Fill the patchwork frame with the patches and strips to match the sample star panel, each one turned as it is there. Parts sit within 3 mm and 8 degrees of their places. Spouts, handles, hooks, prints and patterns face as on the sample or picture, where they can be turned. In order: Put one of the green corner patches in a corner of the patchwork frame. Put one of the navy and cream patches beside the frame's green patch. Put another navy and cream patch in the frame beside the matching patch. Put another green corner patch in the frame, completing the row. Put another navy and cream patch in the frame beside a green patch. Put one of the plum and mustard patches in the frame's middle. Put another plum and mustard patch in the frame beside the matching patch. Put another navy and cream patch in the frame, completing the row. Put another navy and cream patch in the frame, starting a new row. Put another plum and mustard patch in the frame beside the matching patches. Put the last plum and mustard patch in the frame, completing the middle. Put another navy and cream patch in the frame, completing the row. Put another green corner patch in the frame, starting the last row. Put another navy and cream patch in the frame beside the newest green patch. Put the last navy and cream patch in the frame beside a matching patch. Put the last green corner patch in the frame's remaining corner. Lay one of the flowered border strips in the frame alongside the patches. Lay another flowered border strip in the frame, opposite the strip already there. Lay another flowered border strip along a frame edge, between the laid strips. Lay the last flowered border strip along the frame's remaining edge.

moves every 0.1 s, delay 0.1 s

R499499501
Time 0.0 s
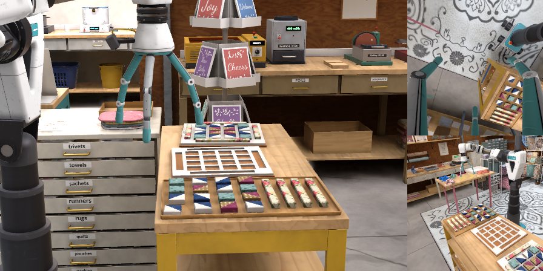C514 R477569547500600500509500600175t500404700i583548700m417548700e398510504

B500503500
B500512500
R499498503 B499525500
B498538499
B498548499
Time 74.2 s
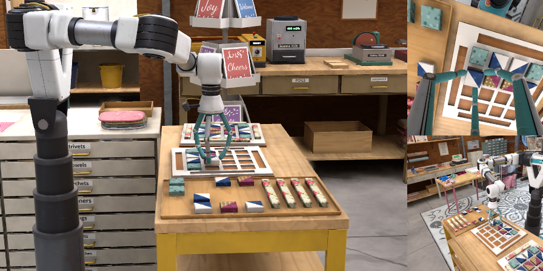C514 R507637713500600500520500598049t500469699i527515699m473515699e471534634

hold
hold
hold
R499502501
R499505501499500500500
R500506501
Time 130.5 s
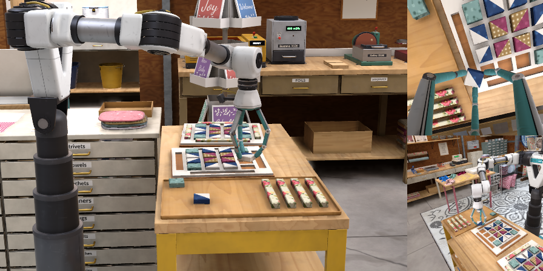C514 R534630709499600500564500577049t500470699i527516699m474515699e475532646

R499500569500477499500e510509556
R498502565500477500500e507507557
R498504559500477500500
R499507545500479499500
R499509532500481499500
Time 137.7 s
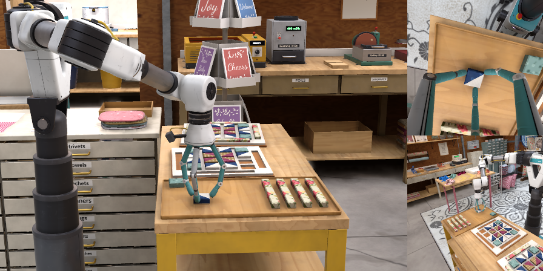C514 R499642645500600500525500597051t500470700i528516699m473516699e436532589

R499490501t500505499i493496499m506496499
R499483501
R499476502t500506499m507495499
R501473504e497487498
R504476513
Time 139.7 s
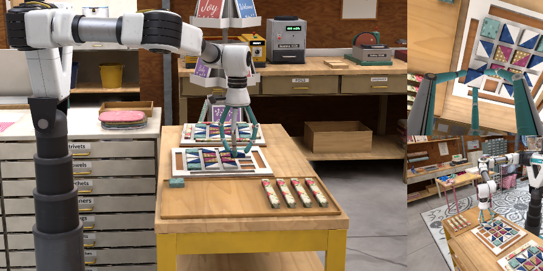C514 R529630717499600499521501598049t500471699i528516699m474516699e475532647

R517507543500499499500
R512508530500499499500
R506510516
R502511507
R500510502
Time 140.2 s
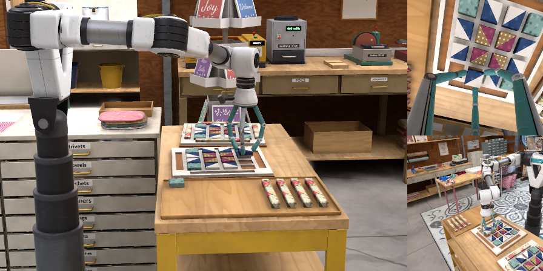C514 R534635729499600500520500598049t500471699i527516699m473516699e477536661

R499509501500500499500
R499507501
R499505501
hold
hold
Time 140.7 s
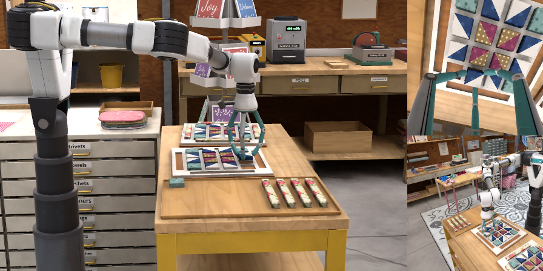C514 R534638729500600500520500598049t500471699i527516699m473516699e477538662

hold
R499500500500499500500
R499501499
R500503499
R500504500
R500504501
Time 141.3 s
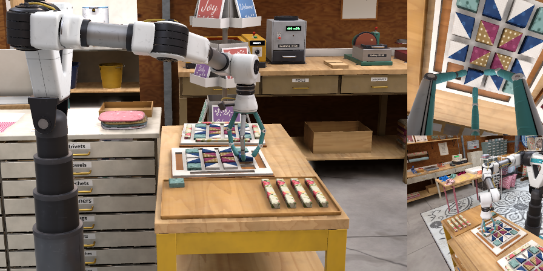C514 R534639729500600500519500598049t500471699i527516699m473516699e477539661

R499503502
R498502501
R497501500
R498501500
hold
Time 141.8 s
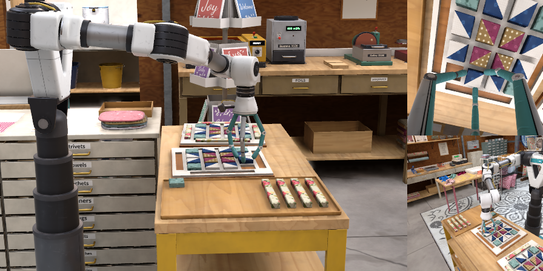C514 R534641729500600500519500598049t500471699i527516699m473516699e477540661

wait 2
R499500501t500502499i496498499m504498499
R499502501t500501500i500500501m501500500
Rt500499500i501500500m499500500
Rt500498500i501501500m498501500
R499498501t500497500i502501499m498501500
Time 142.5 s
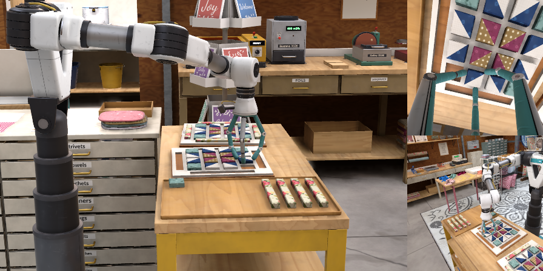C514 R534641729500600500519500598051t500470699i529517700m472517699e477540662

R499496501
R499490501t500498500i501500500
R499484501i499500500
R498478500t500499500
R496476498t500496500i502501500m497501500e500484493
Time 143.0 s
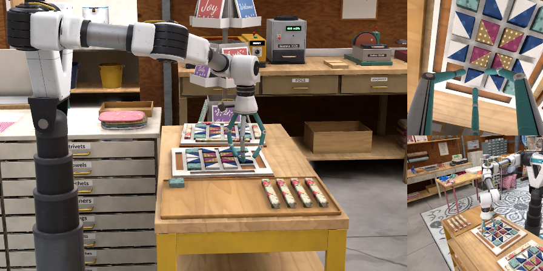C514 R534638729500600500519500598056t500466699i530517699m471517699e477538661

R487478490
R477483480
R463489468500499500500
R455492459
R449495455e482489438
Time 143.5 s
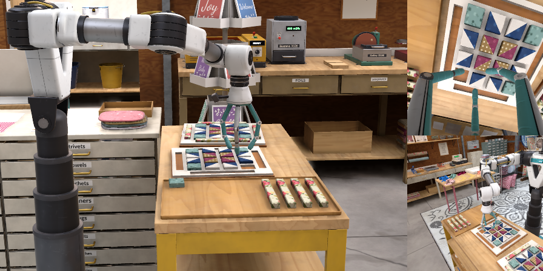C514 R526631721501600500519500598061t500463699i532518699m468518699e475531644

R447497454500499501500e479489441
R446499454e475491442
R447499454e472492444
R446500454
R446501454499499501500
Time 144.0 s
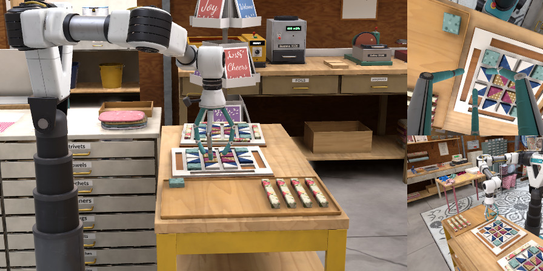C514 R503630700501600500517500598061t500463699i532518699m468518699e464527619

R448503455
R451505457
R459508465500499501500
R469510474
R482511486
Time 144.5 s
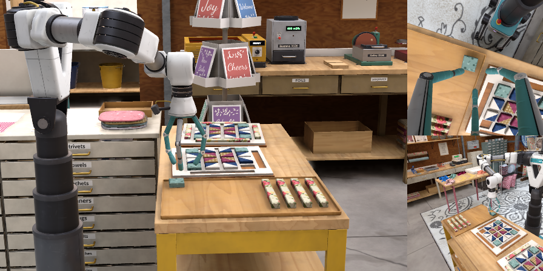C514 R483632681500600500516500599061t500463699i532518699m468518699e449529600

R491511494
R497508499
R499506501
hold
hold
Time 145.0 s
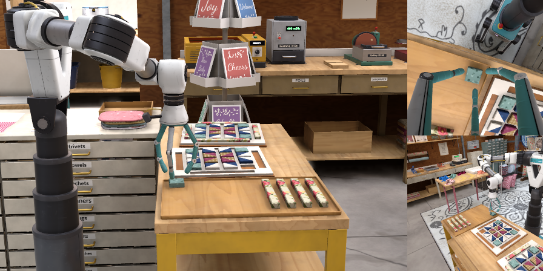C514 R480636678500600500516500599061t500463699i532518699m468518699e448531599

hold
R499505501e500500500
R499510501
R499513501
R499511501
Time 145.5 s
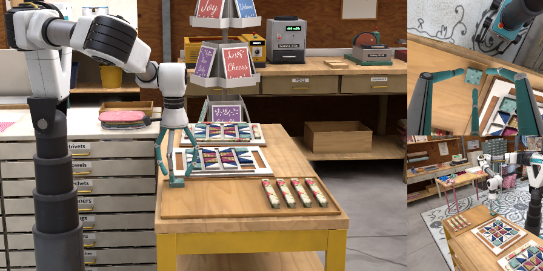C514 R480640678500600500516500599061t500463699i532518699m468518699e449532599

R499508501
R499505501t500502500i498499500m502499500
Rt500505500i496498500m504498500
hold
Rt500505500i496498500m504498500
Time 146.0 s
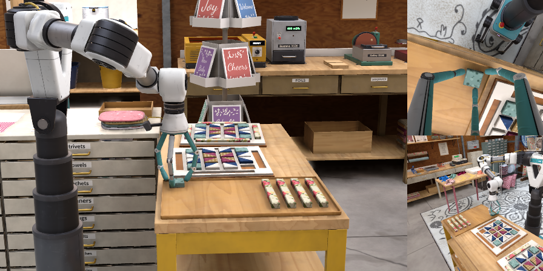C514 R480642678500600500516500599054t500467699i529517699m471517699e449534600

Rt500504500i496498500m504498500
R499498501t500504499i495497499m505497499
R499496501t500505499i493496499m507496499
R499490501t500504499
R500483501
R500477502
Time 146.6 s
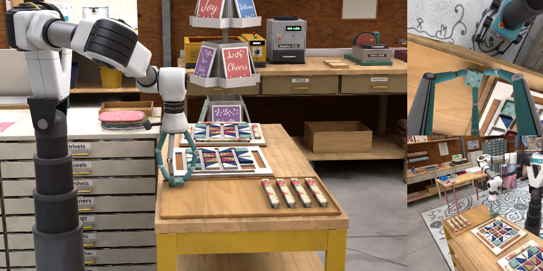C514 R480640678500600500516500599049t500469699i527516700m473516700e449532599

R502474503
R509476508
R518481514
R532487522499501500500
R543492529e529494532
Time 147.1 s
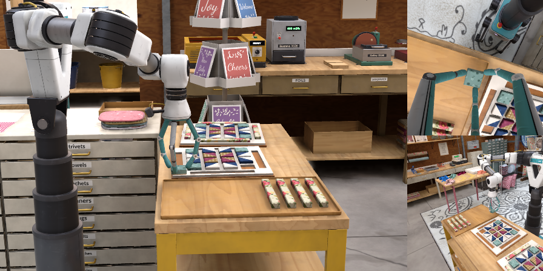C514 R484631681500600500516500599049t500469699i527516700m473516700e452528603

R551496535e532496538
R555498538500501499500e533500544
R556498539e531503546
R556499539500501499500e529507548
R557499539e527507551
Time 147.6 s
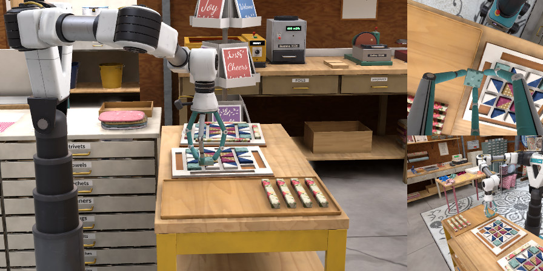C514 R506630696499600499518501598049t500469699i527516700m473516700e466527623

R556500538500501499500e524509552
R553502536e520511551
R547504533500501499500e517514550
R537506526e511512540
R525509518500501499500
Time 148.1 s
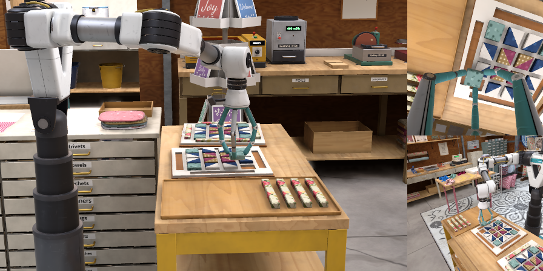C514 R530631711499600499519501598049t500469699i527516700m473516700e475532645

R513510510
R505510504
R501510502
R500509501
R499507501
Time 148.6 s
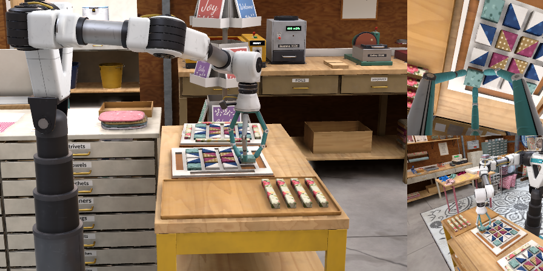C514 R535636715500600499519501598049t500469699i527516700m473516700e476536650

R499505500
hold
hold
R499499501
hold
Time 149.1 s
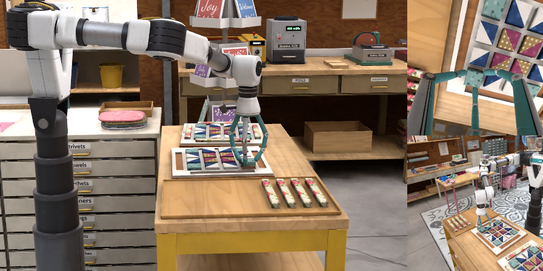C514 R535638715500600500519500598049t500469699i527516700m473516700e476536650

hold
R499502501500501500500
R500505501
R500506501
R500504501
R499502501
R498500500
